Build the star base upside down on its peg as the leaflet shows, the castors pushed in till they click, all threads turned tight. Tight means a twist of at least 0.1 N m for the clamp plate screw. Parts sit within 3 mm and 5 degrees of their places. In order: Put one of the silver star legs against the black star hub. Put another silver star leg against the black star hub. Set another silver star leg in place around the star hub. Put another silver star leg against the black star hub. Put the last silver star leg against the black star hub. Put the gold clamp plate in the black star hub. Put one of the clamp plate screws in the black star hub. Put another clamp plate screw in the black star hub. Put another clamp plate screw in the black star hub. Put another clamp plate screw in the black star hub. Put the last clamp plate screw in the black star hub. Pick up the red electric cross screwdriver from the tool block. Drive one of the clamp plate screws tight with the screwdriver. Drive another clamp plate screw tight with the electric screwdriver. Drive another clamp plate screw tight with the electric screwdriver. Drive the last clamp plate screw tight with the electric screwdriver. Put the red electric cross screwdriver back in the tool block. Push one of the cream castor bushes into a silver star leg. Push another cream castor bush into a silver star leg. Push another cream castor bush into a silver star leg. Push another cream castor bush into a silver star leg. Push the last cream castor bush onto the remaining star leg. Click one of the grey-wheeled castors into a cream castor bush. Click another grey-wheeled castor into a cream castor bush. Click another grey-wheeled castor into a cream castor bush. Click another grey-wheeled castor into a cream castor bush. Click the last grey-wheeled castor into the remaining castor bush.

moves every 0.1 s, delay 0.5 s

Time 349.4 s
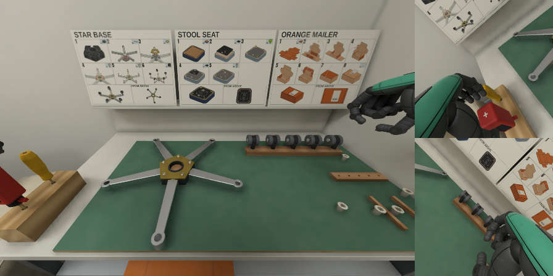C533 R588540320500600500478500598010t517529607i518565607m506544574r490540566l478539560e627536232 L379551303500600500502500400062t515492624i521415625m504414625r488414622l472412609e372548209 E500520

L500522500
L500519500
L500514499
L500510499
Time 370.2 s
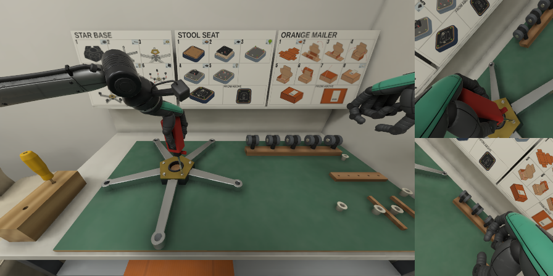C533 R588540320500600500478500598010t517529607i518565607m506544574r490540566l478539560e627536232 L476560338502600500466500406036t516478624i522428625m504428625r488429621l472431609e394521271 E500520

L499509500
hold
hold
hold
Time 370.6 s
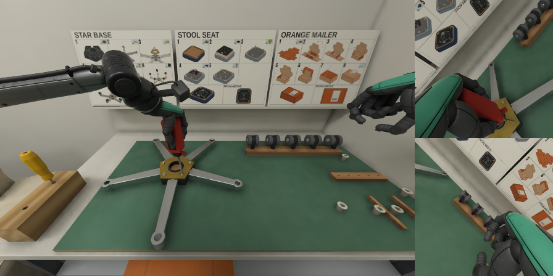C533 R588540320500600500478500598010t517529607i518565607m506544574r490540566l478539560e627536232 L476561338502600500466500406036t516478624i522428625m504428625r488429621l472431609e394522271 E500520

hold
L499509500
hold
hold
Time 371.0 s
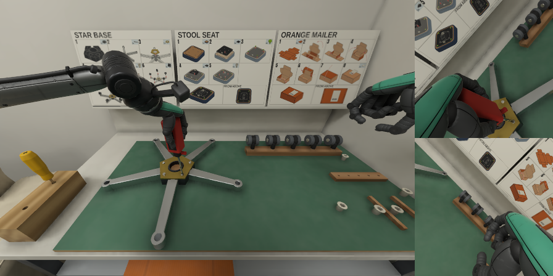C533 R588540320500600500478500598010t517529607i518565607m506544574r490540566l478539560e627536232 L476561338502600500466500406036t516478624i522428625m504428625r488429621l472431609e394522271 E500520

hold
hold
hold
hold
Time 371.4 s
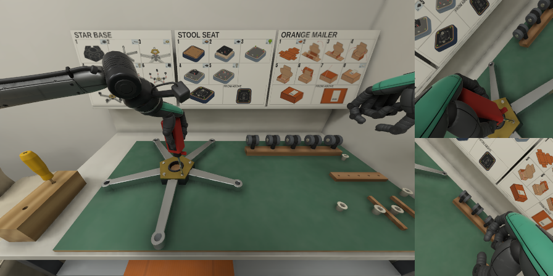C533 R588540320500600500478500598010t517529607i518565607m506544574r490540566l478539560e627536232 L476561338502600500466500406036t516478624i522428625m504428625r488429621l472431609e394522271 E500520

L499507500
hold
L499506500
hold
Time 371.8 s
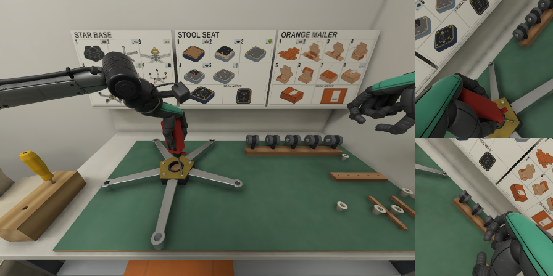C533 R588540320500600500478500598010t517529607i518565607m506544574r490540566l478539560e627536232 L476561338502600500466500406036t516478624i522428625m504428625r488429621l472431609e394522271 E500520

L499505500
hold
hold
hold
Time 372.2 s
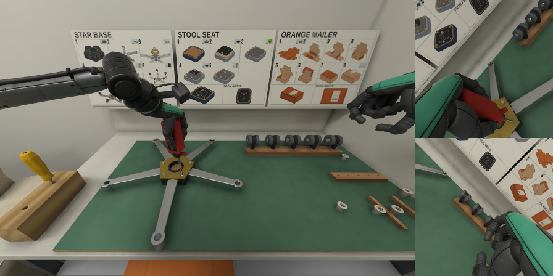C533 R588540320500600500478500598010t517529607i518565607m506544574r490540566l478539560e627536232 L476561338502600500466500406036t516478624i522428625m504428625r488429621l472431609e394522271 E500520

hold
Lt500458483
hold
hold
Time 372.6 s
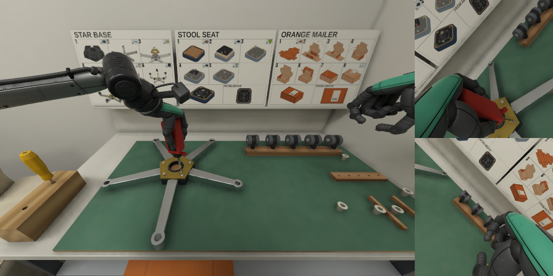C533 R588540320500600500478500598010t517529607i518565607m506544574r490540566l478539560e627536232 L476562338502600500466500406036t516478624i522428625m504428625r488429621l472431609e394522271 E500520

hold
L500504499
Lt491461483i500531490r500502500
Lt487461483m501510497r500504500
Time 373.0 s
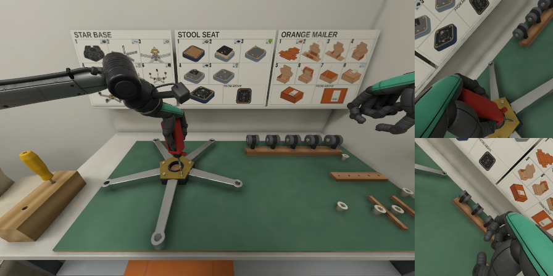C533 R588540320500600500478500598010t517529607i518565607m506544574r490540566l478539560e627536232 L476562338502600500466500406036t517478624i522427625m504428625r488429621l472431609e394522271 E500520

hold
Lt485461483r500504499
L500503499500502500500
L500501498500497500500t484461482m502510496r500502500
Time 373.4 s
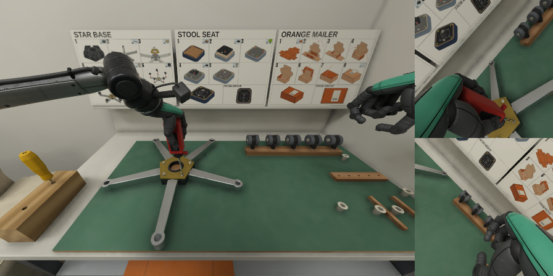C533 R588540320500600500478500598010t517529607i518565607m506544574r490540566l478539560e627536232 L476562338501600499467500405034t526476624i520425625m503430624r488433621l472431609e394522271 E500520

L500500498500491501500
L499499499500488501500
L499498499500487500500e505493502
L499498499500487500500i499529490r501506498
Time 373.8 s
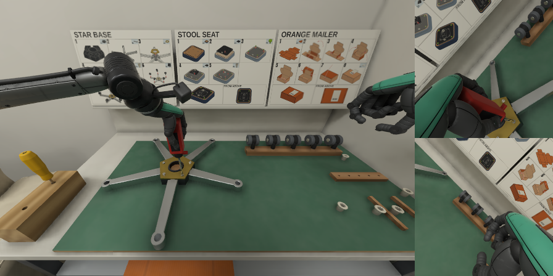C533 R588540320500600500478500598010t517529607i518565607m506544574r490540566l478539560e627536232 L476562338501600499468500405034t526476624i520425625m503430625r488435621l472431609e394522271 E500520

L499497499500488500500t490459482r501508497
L499496499500489500500
L499495499500490500500
Lt497459483i500526491
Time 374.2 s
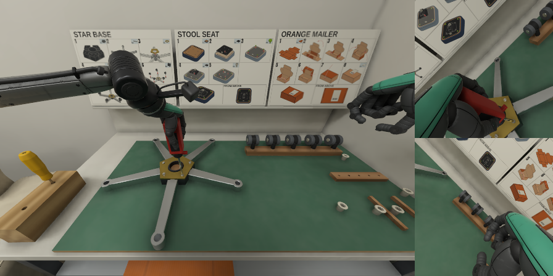C533 R588540320500600500478500598010t517529607i518565607m506544574r490540566l478539560e627536232 L476561338501600499481499402035t521477624i521426625m504429625r488433622l472431609e396520272 E500520

L500494499500499501500
hold
Lt501458483i500525492r501511496
hold
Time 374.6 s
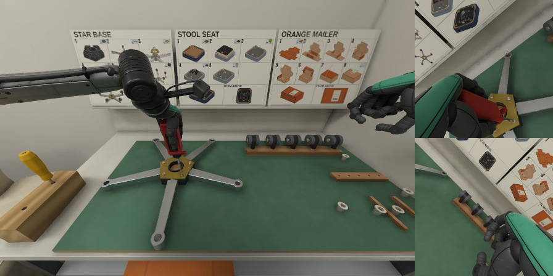C533 R588540320500600500478500598010t517529607i518565607m506544574r490540566l478539560e627536232 L476561337502600500501500400036t513478624i520428625m505428625r488429622l472431609e399518273 E500520

hold
L500496498500498500500t502458483m500512496r500510497
L500497498500495500500
L500498498500494501500e505493501
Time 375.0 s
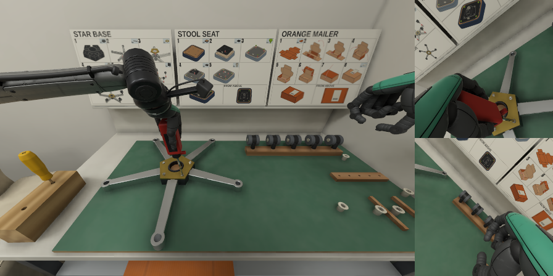C533 R588540320500600500478500598010t517529607i518565607m506544574r490540566l478539560e627536231 L476561337501600499507499400036t511479624i521429625m505428625r488428622l472431609e400517274 E500520

L500500498500495501500t504458483i499524492
L500499499
L500497500t506458483r501510497
hold
hold
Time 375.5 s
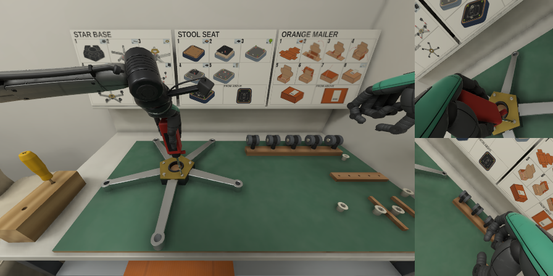C533 R588540320500600500478500598010t517529607i518565607m506544574r490540566l478539560e627536232 L476561337502600500512500401036t510479624i521429625m504428625r488427622l472431609e400517274 E500520

hold
L499492506500503501500t506458483
L498485513500507501500
L496487521500512501500
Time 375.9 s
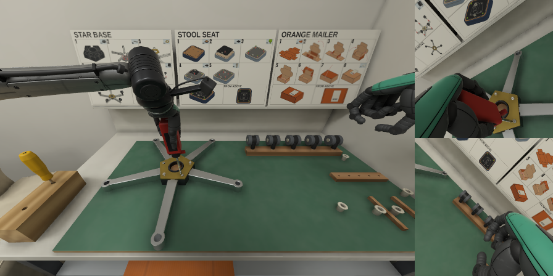C533 R588540320500600500478500598010t517529607i518565607m506544574r490540566l478539560e627536232 L476560337501600500515500401036t510479624i521429625m504428625r488427622l472431609e401515274 E500520

L495493526500515502500t507457483
L494497529500517502500
L495498529500517502500
L495499529501516502500
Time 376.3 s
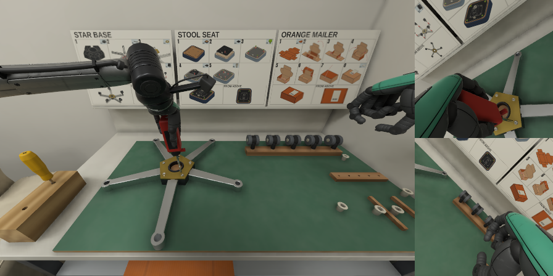C533 R588540320500600500478500598010t517529607i518565607m506544574r490540566l478539560e627536232 L476558339500600500512500401036t511479624i521429625m504428625r488427621l472431609e402515275 E500520

L496501527501516502500e506505506
L497504521501513502500
L497506515501509501500
L499504507t507457483
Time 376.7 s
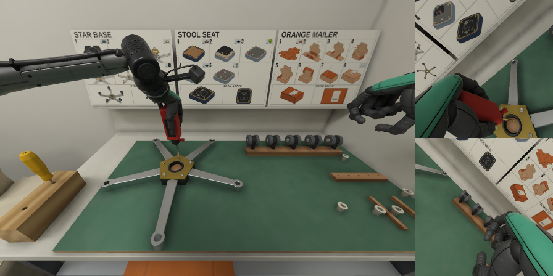C533 R588540320500600500478500598010t517529607i518565607m506544574r490540566l478539560e627536232 L473556351498600499489499401036t513479624i521429625m504428625r488428621l472431609e402517276 E500520

L499500502
hold
hold
L499500500
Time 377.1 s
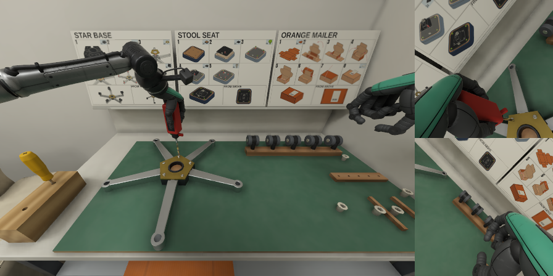C533 R588540320500600500478500598010t517529607i518565607m506544574r490540566l478539560e627536232 L472558361494600500468499405036t513479624i521429625m504428625r488428621l472431609e405520279 E500520

L497502501
L496503501
L498502500
L499503499
